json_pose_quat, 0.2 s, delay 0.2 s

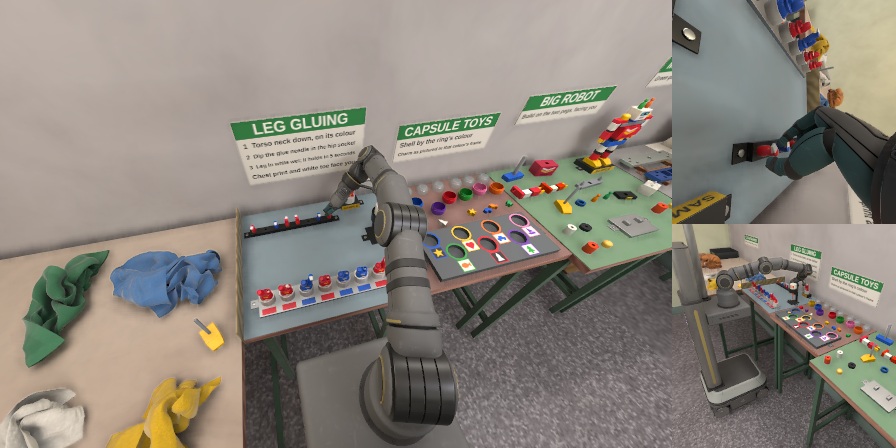R 595 2 847, 36 30 -88, -65 76 0, 10, tips 13 23 104, 13 55 105, 6 36 62. Base. Head -15 48. Camera 16 138 1442, 64 -17 -74, -26 -97 0
{"arm": {"position": [0.595, 0.002, 0.847], "rotation": [0.227, -0.335, 0.911, 0.083], "gripper": 0.010, "thumb": [0.013, 0.023, 0.104], "index": [0.013, 0.055, 0.105], "middle": [0.006, 0.036, 0.062]}, "base": [0.000, 0.000, 0.000], "head": [-0.264, 0.839]}

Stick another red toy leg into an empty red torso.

{"arm": {"position": [0.595, 0.002, 0.843], "gripper": 0.013, "thumb": [0.013, 0.022, 0.104], "index": [0.013, 0.058, 0.105], "middle": [0.006, 0.036, 0.063]}}
